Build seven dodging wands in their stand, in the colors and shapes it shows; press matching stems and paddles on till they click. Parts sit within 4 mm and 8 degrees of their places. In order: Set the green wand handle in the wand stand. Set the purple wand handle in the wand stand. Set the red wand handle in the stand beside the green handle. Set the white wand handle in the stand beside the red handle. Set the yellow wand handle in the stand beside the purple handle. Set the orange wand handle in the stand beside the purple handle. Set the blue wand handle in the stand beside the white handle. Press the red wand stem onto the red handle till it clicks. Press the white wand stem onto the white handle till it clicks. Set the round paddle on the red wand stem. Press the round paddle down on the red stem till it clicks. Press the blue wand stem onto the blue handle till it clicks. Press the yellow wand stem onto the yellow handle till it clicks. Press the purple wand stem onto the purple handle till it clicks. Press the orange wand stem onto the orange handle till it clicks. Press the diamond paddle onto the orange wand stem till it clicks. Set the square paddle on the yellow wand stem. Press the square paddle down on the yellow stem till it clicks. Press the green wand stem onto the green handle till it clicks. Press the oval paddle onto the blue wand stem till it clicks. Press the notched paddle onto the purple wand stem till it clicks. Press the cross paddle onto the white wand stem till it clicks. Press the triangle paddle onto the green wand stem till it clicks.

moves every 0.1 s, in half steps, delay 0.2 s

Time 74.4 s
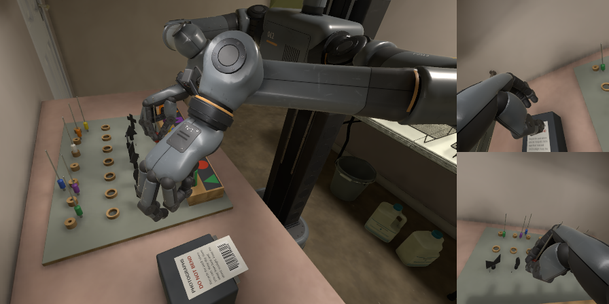C537 R464584373493594466400492498000t517540622i524551624m506559625r486542556e461546475 L481573313500600500566500575035t517479624i526427625m506428625r487460566e590525322

R554518501510496502500e510456463
R525528502t504531484i499486494m500479488e506482481
R508520501e502504494
Rt504528486i499488494m500480489e500506500
Rt503523489i499490495m500482490
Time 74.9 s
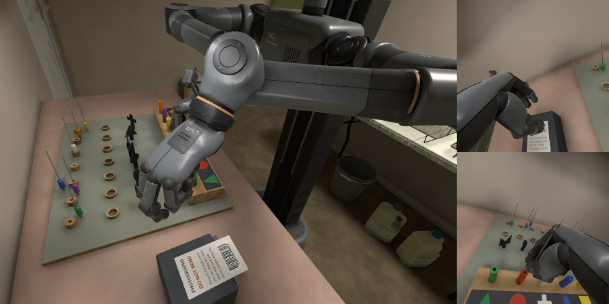C537 R480587373492596473401490494000t517540622i524551624m506558625r486543556e463534464 L481573313500600500566500575035t517479624i526427625m506428625r487460566e590525322

hold
hold
hold
R500502500
R499506497
R500510496497500501500
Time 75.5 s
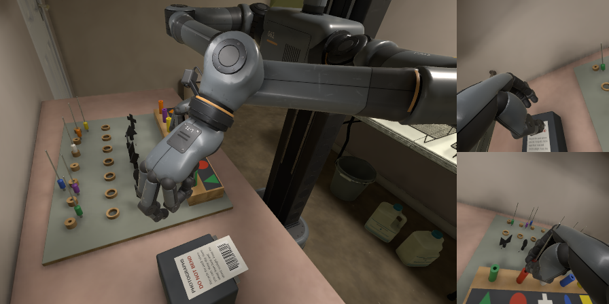C537 R479588373492596473401490494000t517539622i524551624m506558624r486543556e463535464 L481573313500600500566500575035t517479624i526427625m506428625r487460566e590524322

R500510496
R501510498
R500510500
R500512500
R500512500
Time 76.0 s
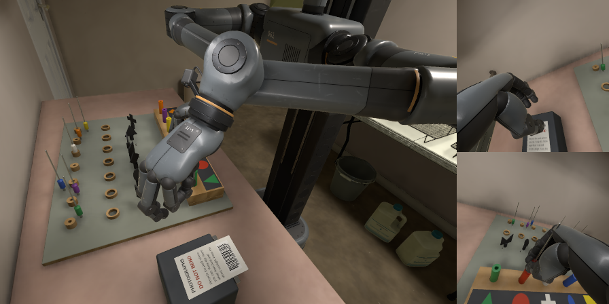C537 R479590372492596472401490494000t517539622i524551624m506558624r486543556e463536463 L481573313500600500566500575035t517479624i526427625m506428625r487460566e590524322

R502512501
R502510501
R500510500
R500510500
R500514500t502527488m500481489
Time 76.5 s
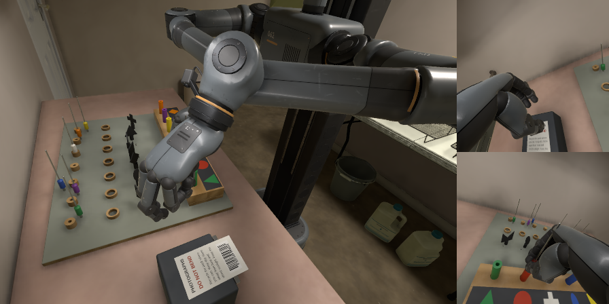C537 R479593372492596472401490494000t517539622i524551624m506558624r486543556e464537463 L481573313500600500566500575035t517479624i526427625m506428625r487460566e590524322

R499518502t503530485i499488495m500479488
R497522501t504534482i499486493m500477486
R497526501i499485493
R497530501t505535480i499483491m500481490
R498502499501500498500
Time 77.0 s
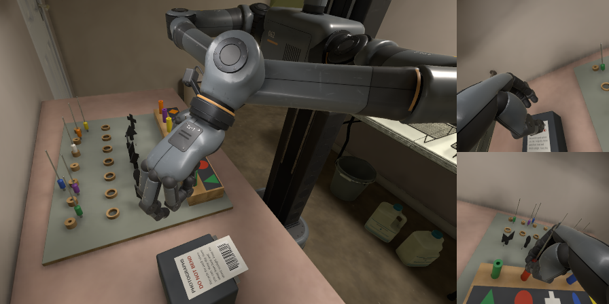C537 R479594372491595471401489494000t517539622i524551624m506558624r486543556e464538463 L482573313499600500566500575035t517479624i526427625m506428625r487460566e590524322

hold
hold
hold
hold
hold
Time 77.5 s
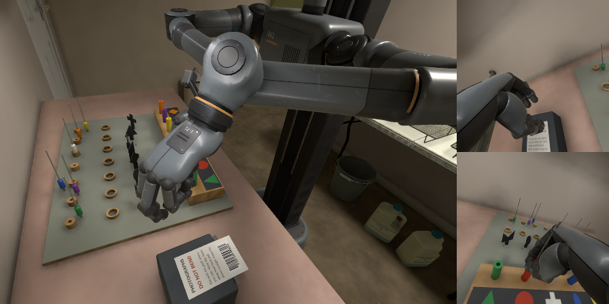C537 R479594372492596472401490495000t518539622i524549623m506557623r486543556e464537463 L481573313500600500566500575035t517479624i526427625m506428625r487460566e590524322

R499500502503498499500t503528487i499488495m500486494
Rt501510496i500496498m500495498
R501502503503500499500t500499500i500500499m500500499
Rt500499500i500501500m500501500
Rt499498500i500502500m500501500
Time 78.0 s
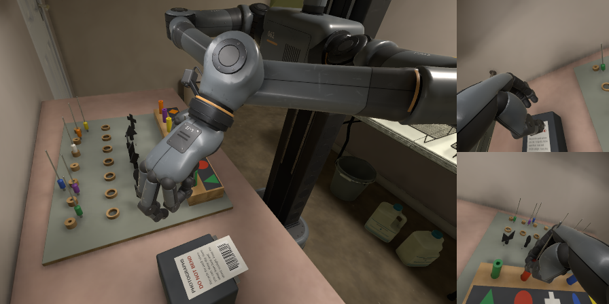C537 R479594372492596472401490494000t518539623i524549623m506558624r486543556e463537463 L481573313500600500566500575035t517479624i526427625m506428625r487460566e590524322

R499500502t499498500i500502500m500502500
Rt499494500i501508500m500505500r500499502
R499500502t499491500i502516501m500510500r500499505
Rt499492501i502517501m500508501r500499505
R499488513i501510501m500504501r500499505
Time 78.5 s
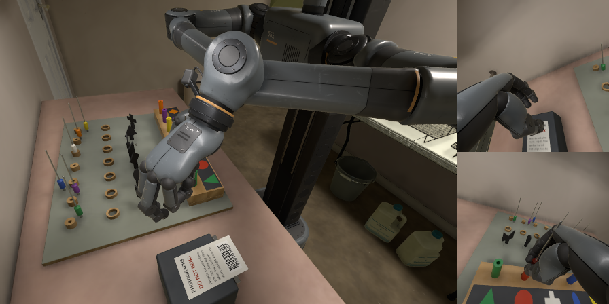C537 R479594372493596473401491494007t518535623i524554623m506562624r486543557e463537463 L481573313500600500566500575035t517479624i526427625m506428625r487460566e590524322

R497466532t500492501i501507501m500506501r500499505
R475460548496508500500t500494500m500504500r500499504
R436474553487520499500m500502500r500499503
R408494547484528497500
R396506538482530497500m500499500e488518569
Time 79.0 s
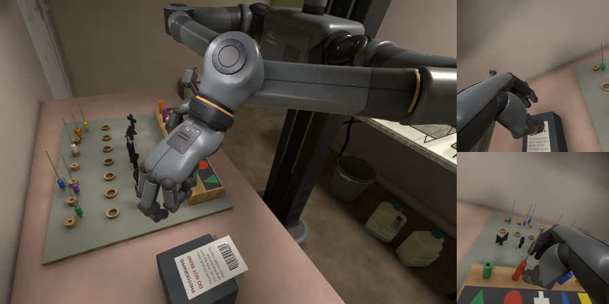C537 R477589378492596472401490496033t517523624i526572625m506573625r487541565e461534469 L481573313500600500566500575035t517479624i526427625m506428625r487460566e590524322

R394512533481532498500
R395516531482532501500
R394518528481532503500
R396520525481530503500
R396522523483530504500
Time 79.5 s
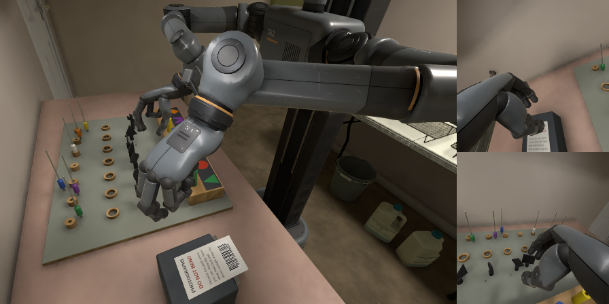C537 R450590388484590459403494525035t517521623i526573625m506573625r487540567e458537486 L481573313500600500566500575035t517479624i526427625m506428625r487460566e590524322

R395526522482532505500
R396528518482532507500
R398530515482530507500
R402532510483530508500e502518475
R410536507485532509500e501500457
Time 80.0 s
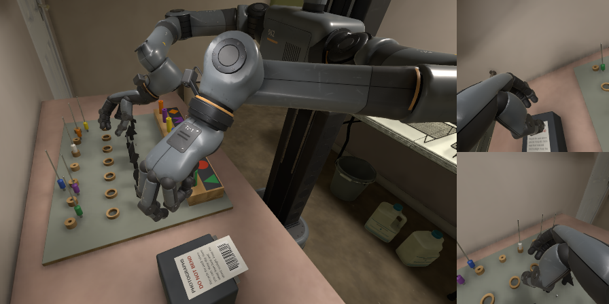C537 R420596394467581452415497553035t517521623i526573625m506573625r487540567e458542491 L481573313500600500566500575035t517479624i526427625m506428625r487460566e590524322

R432532497487526510500e502488449
R455528489491516507500e504488450
R477522488497508503500e505494463
R492508494
hold
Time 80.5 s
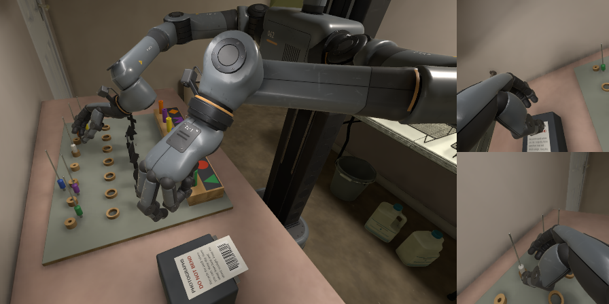C537 R398605395450572452431500572035t517521623i526573625m506573625r487540567e459543481 L481573313500600500566500575035t517479624i526427625m506428625r487460566e590524322

R502500501
hold
R497506497t500505500i500495500m500495500
R493514491e503496482
R490520487i499495500m500495500e506494472
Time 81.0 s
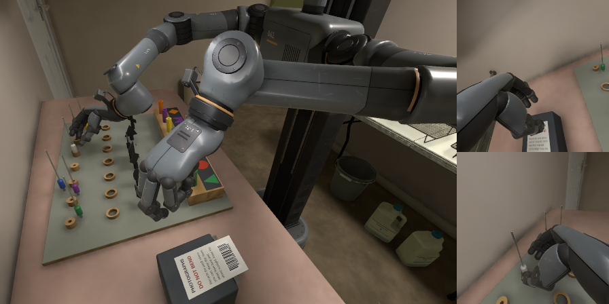C537 R397606394449572452432500573035t517521623i526573625m506573625r487540567e459542479 L481573313500600500566500575035t517479624i526427625m506428625r487460566e590524322

R488518488497500501500t500504500i499495500m500495500
R491514490i499495500m500495500
R494512493t500504500i499494500m500495500
R495508496t500504500i499494500m500495500
Rt500504500i499494500m500495500
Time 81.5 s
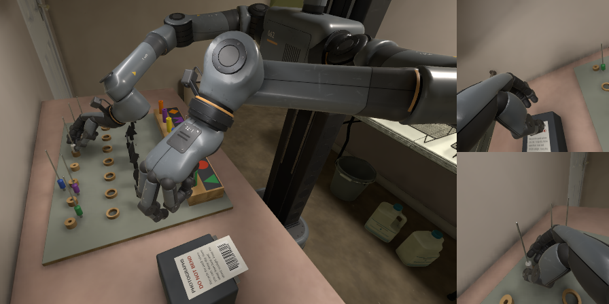C537 R395610391449571452432501573020t517528623i525564625m506564625r487540567e461543473 L481573313500600500566500575035t517479624i526427625m506428625r487460566e590524322

R498500499t500504500i499494500m500495500
Rt500504500i499494500m500495500
Rt500501500i500498499m500499499
R503500499t502515495i499492496m500493496r500500499
Rt504529487i499485493m500486492r500500497
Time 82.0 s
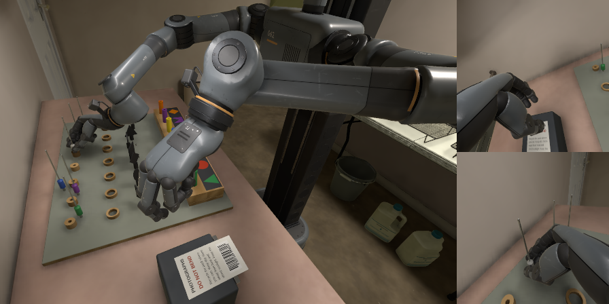C537 R394611391449571452432501573008t517532624i524557626m506558625r487540567e461544472 L481573313500600500566500575035t517479624i526427625m506428625r487460566e590524322

Rt506537480i498480490m500480488
Rt505534482r500500497
Ri498479490m500479488r500500497
Rr500500497
R504484500r500500497
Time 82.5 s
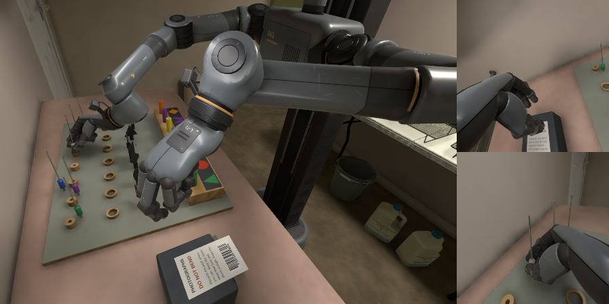C537 R394611391449571452431500573003t517537622i524555624m506558625r487540564e461544472 L481573313500600500566500575035t517479624i526427625m506428625r487460566e590524322

R506458501501496498500
R528434501501490498500m500477486r500501497
R565420500503478497500
R586438502508472497500
R591452500510470498500t507532483i499484492r500501499
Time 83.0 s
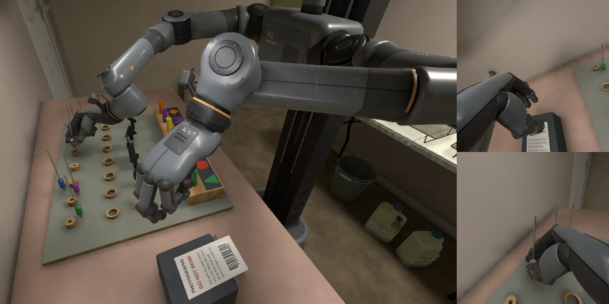C537 R396604390452572451429500570002t515537622i524554624m506558625r487541559e460539476 L481574312500600500566500575035t517479624i526427625m506428625r487460566e590524322

R595462497510470498500t506530484i499487494m500487493r500501499
R597464496510468498500r500501499
R597466498509470499500t502495503i500504502m500505504r500498510
R563478501506480501500t502498504i500502502m500502504
R522494501
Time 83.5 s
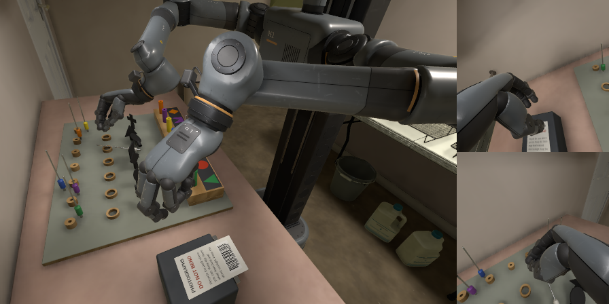C537 R422591390468577446412497548000t515544620i524549623m506549621r486542557e458528487 L481573313500600500566500575035t517479624i526427625m506428625r487460566e590524322

Rt502514495i499492497m500494497r500500501
R498502499t502515494m500493496r500500497
Rt502510497i500494498m500496498
Rt502509497r500500497
R501490503503498499500t501506498i500497499m500498499
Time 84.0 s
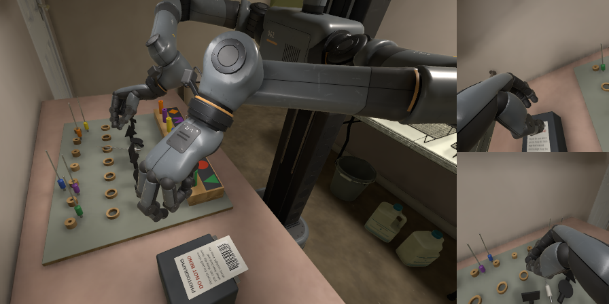C537 R430589390472579445408495540000t516543623i524551625m506550624r487540565e458525489 L481573313500600500566500575035t517479624i526427625m506428625r487460566e590524322

R498476504505494493500t501499499i500503500m500504500r500500501
R501466509510488487500t500491500i501509500m500510501r500500503
R505464518517482481500t500488500i501512501m500512501r500500504
R509474524519480480500i501509500
R511500529519480480500m500504500
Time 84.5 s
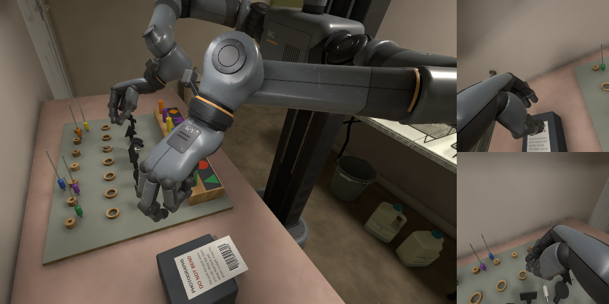C537 R431585391479582447406498535000t516540623i524555625m506555624r487540564e458522492 L481573313500600500566500575035t517479624i526427625m506428625r487460566e590524322

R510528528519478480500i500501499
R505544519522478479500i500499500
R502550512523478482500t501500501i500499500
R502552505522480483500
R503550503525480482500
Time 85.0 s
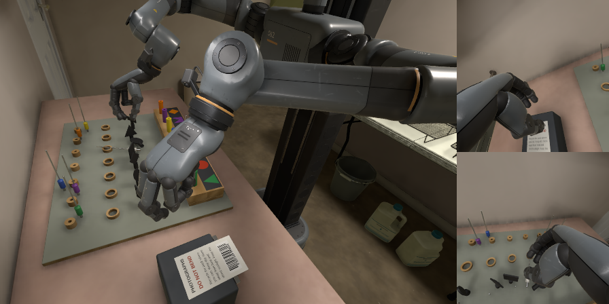C537 R434587398504593463402512517017t516530623i525564625m506563625r487540567e459521498 L481573313500600500566500575035t517479624i526427625m506428625r487460566e590524322

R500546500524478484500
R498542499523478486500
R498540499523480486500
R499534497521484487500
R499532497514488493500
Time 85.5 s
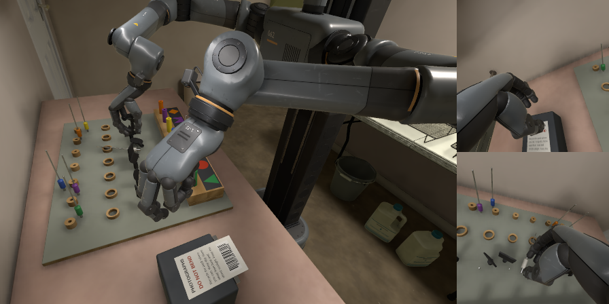C537 R435600399524596487403525502016t517530624i525563625m506563625r487540567e458526492 L481573313500600500566500575035t517479624i526427625m506428625r487460566e590524322

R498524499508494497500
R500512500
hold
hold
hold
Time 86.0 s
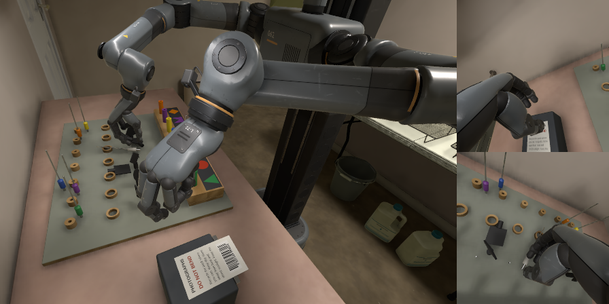C537 R435608399531595501405531496016t517530624i525563625m506563625r487540567e458530485 L481573313500600500566500575035t517479624i526427625m506428625r487460566e590524322

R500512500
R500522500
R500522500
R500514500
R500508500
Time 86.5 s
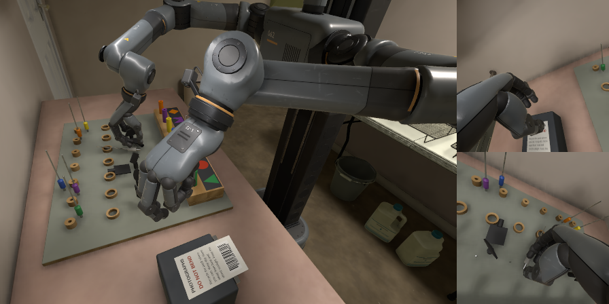C537 R435610399531595501405531496016t517530624i525563625m506563625r487540567e458531485 L481573313500600500566500575035t517479624i526427625m506428625r487460566e590524322

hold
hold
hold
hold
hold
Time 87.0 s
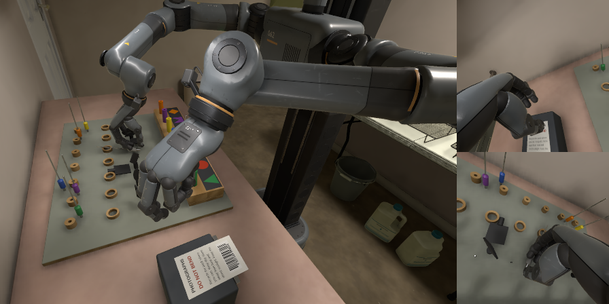C537 R435612399531595501405531496016t517530624i525563625m506563625r487540567e458532485 L481573313500600500566500575035t517479624i526427625m506428625r487460566e590524322

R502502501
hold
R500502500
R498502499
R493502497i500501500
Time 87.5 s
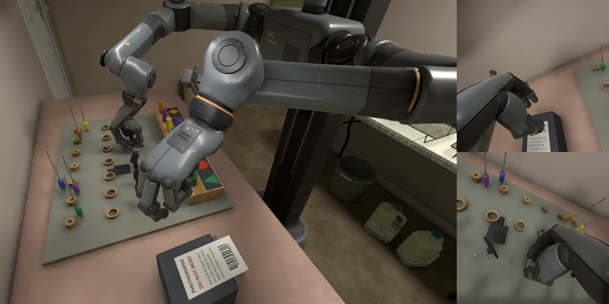C537 R435612399531595501405531496016t517530624i525563625m506563625r487540567e458533485 L481573313500600500566500575035t517479624i526427625m506428625r487460566e590524322

R485502494
R482500492
R480500491i500501500
R480502491
R482502492m500502500
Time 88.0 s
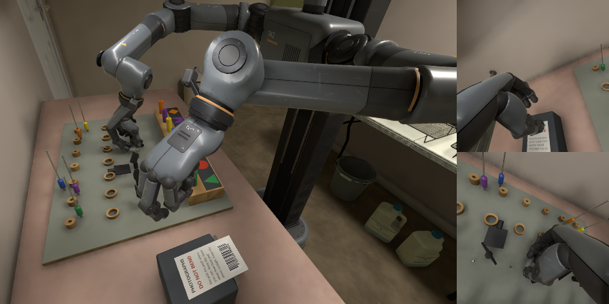C537 R432613398531595501405531496016t517530624i525563625m506562624r487540567e458533483 L481573313500600500566500575035t517479624i526427625m506428625r487460566e590524322

R482502492m500501500
R480500491499502502500i500499500
R480500491499510502500
R482500492500522500500
R486502492500528500500
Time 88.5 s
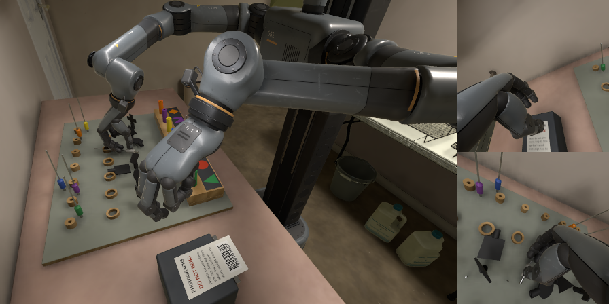C537 R427613395531595500405531497017t517530624i525564625m506563624r487540567e459535480 L481573313500600500566500575035t517479624i526427625m506428625r487460566e590524322

R491502492500528500500
R493502495500530500500
R496502498499530502500
R499502497499530502500
R501502498500530500500
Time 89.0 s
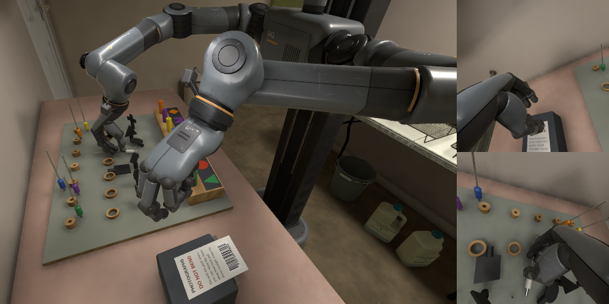C537 R423613393531595493407531520016t517530624i525563625m506564625r487540567e460536474 L481573313500600500566500575035t517479624i526427625m506428625r487460566e590524322

R501502498500530500500
R499502497500530500500
R498500499500530500500
R498500499500530500500
R498502499500530500500
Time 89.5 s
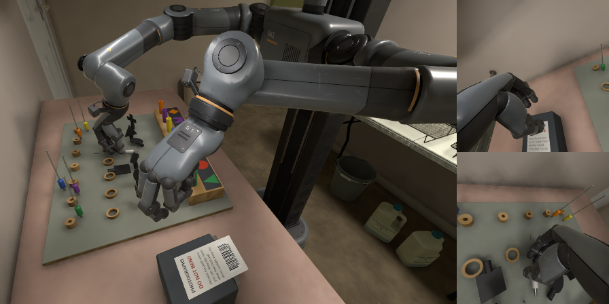C537 R423614392527595484416531545016t517530624i525563625m506563624r487540567e461537470 L481573313500600500566500575035t517479624i526427625m506428625r487460566e590524322

R499502497500528500500
R499500497500516500500
R500500500500506500500m500501501
hold
hold
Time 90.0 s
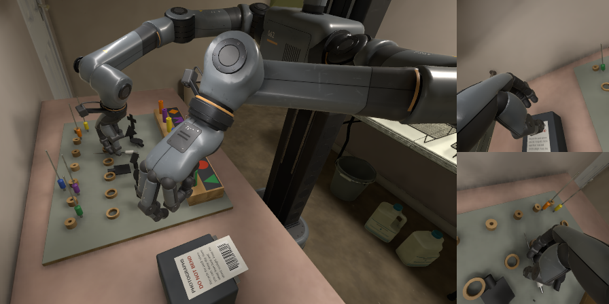C537 R422614392522595478430531564016t517530624i525563625m506563624r487540567e463538466 L481573313500600500566500575035t517479624i526427625m506428625r487460566e590524322

R500496500
R500482500t500495500i501506500m500507501
R500466500t500493499i501507500m500508500
R500464500
R500474500t500497500m500502500
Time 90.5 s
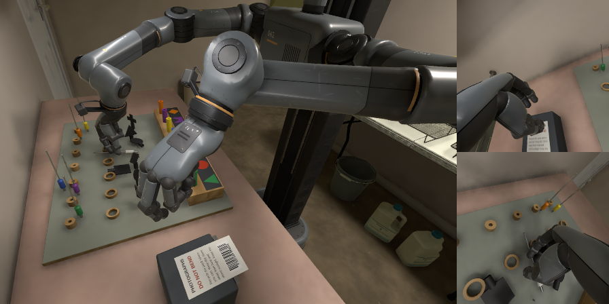C537 R422612392522595478430531565019t517529624i525564625m506565625r487540567e462537466 L481573313500600500566500575035t517479624i526427625m506428625r487460566e590524322

R500486500
R500494500
hold
R500500500
hold
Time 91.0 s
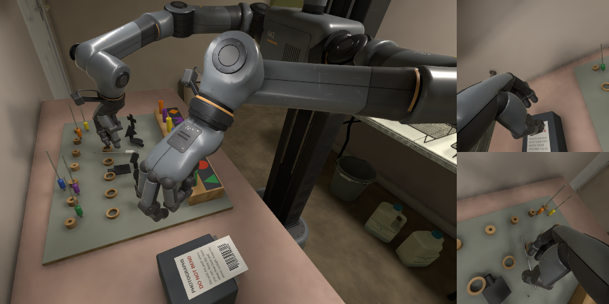C537 R422606392522595478430531564030t517523624i526570625m506570625r487540567e462534467 L481573313500600500566500575035t517479624i526427625m506428625r487460566e590524322

Lt500504501i500495501m500504498
Lt500514502i501484502m500517487
Lt500525500i502475500m500526470
Lt500527497i502475497m500522462
Lt501520497i502484497m500511469
hold
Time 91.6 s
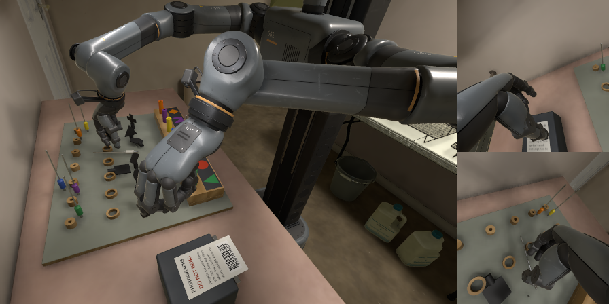C537 R422607392522595478430531564030t517523624i526570625m506570625r487540567e462534467 L481573313500600500566500575053t516498625i528406626m506451601r487460566e590524322

Lt500504499m500501494
Lm500499496
hold
R500484504502494501500t500498500i500503500m500502500 L496492509500506500500t500487502i500505501
R499454508503484503500 L486478522502516501500t500482502i499510501
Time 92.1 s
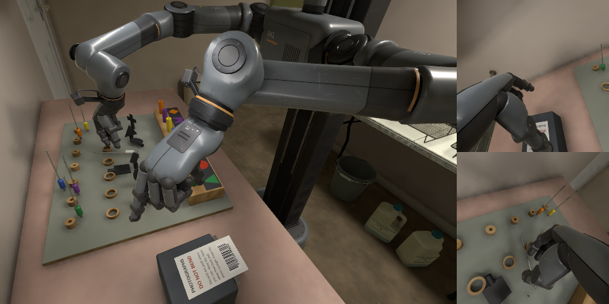C537 R422607392522595478430531564030t517523624i526570625m506570625r487540567e462534467 L481573313500600500566500575071t517513622i529395624m506457576r487460566e590524322

R495430526505476504500t500498500 L477470538502524501500t500484501i499511501
R492420549506472507500 L468472554504532502500t500489500i499512500
R487424571506468507500 L461476566504536502500t500488500i499511500
R485434585504466506500 L457482571504538502500t500486500i499511500
R484446593503466508500 L455488570504538502500t500487500i499511500
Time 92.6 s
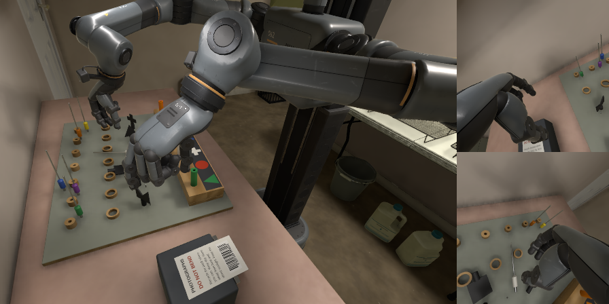C537 R421591399521597486418525551035t517521624i526573625m506572625r487540567e460525475 L475568322499600503580499560043t517492624i527411625m506456575r487460566e587525321

R483454599505466509500 L455492570504538500500t500491500i499511500
R484462602505466509500 L457494571504538500500t500493500i499512500
R484468604503466508500 L457498571504538500500t500501500i500506500
R485474607503468508500 L457500571504536502500t500492498i499511498m500500498r500500499e449518502
R484478608502468510500 L455502570504538502500t500499500i500503500m500500499r500500501e446512505
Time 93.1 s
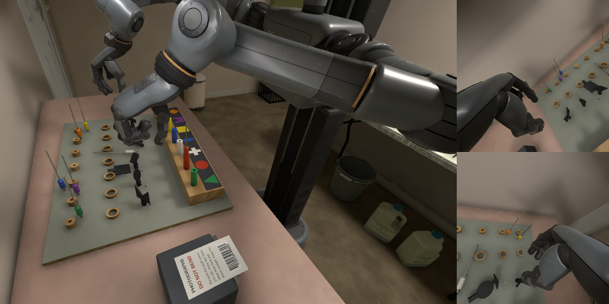C537 R416578426515599495404516522035t517521624i526573625m506572625r487540567e461515504 L463565342501600506596498527018t517476624i526429625m506456575r487460566e575531320

R484482608501466509500 L455506570504538500500t500496499i499506499r500500501e444518509
R484484608501466509500 L457510571505538498500t502482495i499518494m500500498r500500498
R483486606499468508500 L457514569505536498500t500498500i500503500m500500501r500500499
R483488606499466508500 L458518567504536500500t501490497i499509497m500500499r500500498
R485492596499468508500 L458522567504538500500t499509502i501489503m500500502r500500501
